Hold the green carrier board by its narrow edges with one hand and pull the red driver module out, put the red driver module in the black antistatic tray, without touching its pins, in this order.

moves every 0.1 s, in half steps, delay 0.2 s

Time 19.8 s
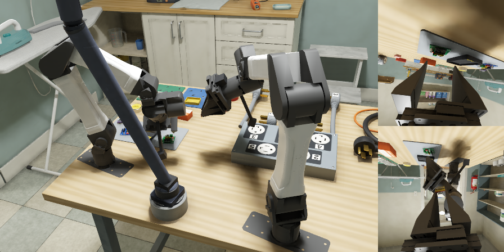C534 R503636470412543519487515402019 L471664494506566575400504504062

R378558610481560491500 L385472601499516510505
R375554618483564491500 L372494588
R373536626487568493500 L372502578
R376526630491570493500 L379500569
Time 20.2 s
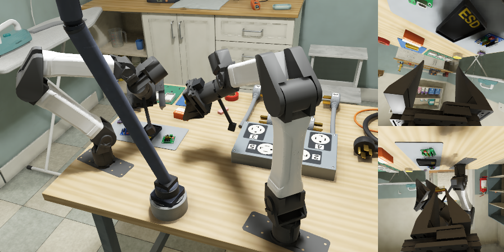C534 R488643475416549525476508403019 L457653510501565576400507495075

R381530623492570495500 L394496560
R398538608487568493500 L420492550498534504500
R417546591485566493500 L441490541
R439548569485558493500 L464490533
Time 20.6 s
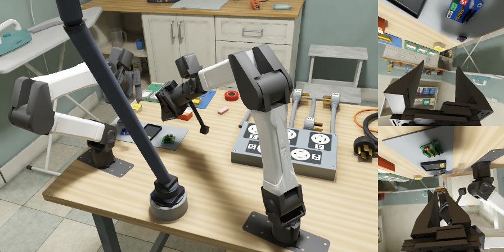C534 R470649488426555540455504411019 L435653520495566575401503490075

R460548549485550493500 L482488525
R478546532485538493500
R490542521 L506482520
R495536512
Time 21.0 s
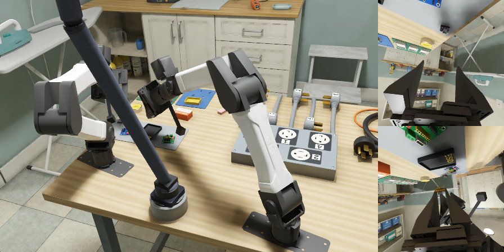C534 R458653499438557553436502423019 L426653524499568573400502497075

hold
R496522502494508496500
hold
hold
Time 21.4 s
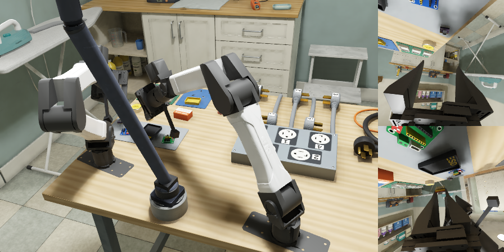C534 R457657502444560557429501430019 L426654524504569572400502504075

R492512501
hold
hold
R490518507498510500500
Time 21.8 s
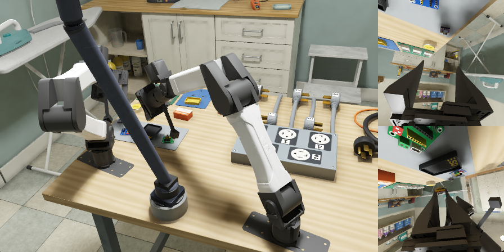C534 R457657502445560558428500431019 L426654524505569572400502505075

R489522513500518502500
R479536516500524504500
R467548519500524504500
R461556517500522504500
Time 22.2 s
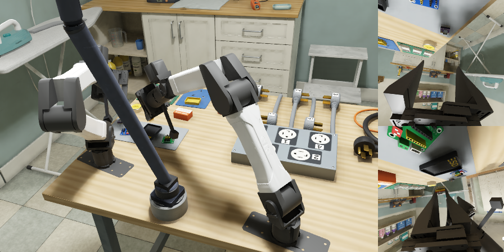C534 R457657502446561559426500433019 L426654524505569572400502505075

R461560513
R469554512
R477542512
R485534513502506504500
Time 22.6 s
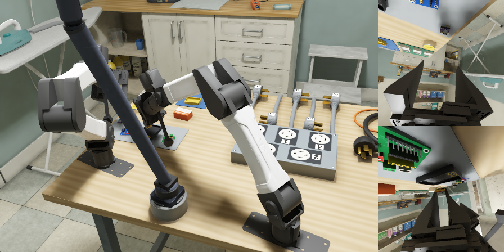C534 R454665502451562561421499438019 L426653524505569572400502505075

R489530511
R492530507
hold
hold
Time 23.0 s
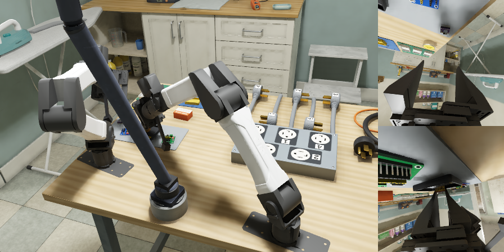C534 R453668503452561563420499440019 L426653524505569572400502505075

hold
hold
hold
R500518498
R502508498500502500514
